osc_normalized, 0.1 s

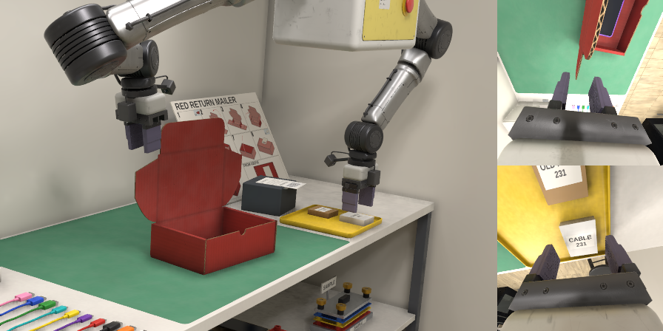R 112 -391 52, 0 -2 -100, -6 -100 2, 77. L 323 217 246, -3 -17 -99, -99 12 1, 34. Camera -702 1506 546, 51 -84 -20, -85 -53 7

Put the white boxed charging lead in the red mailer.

[-0.002, 0.005, -0.063, 0.000, 0.000, 0.000, -0.46, 0.000, 0.000, 0.000, 0.000, 0.000, 0.000, 0.27]
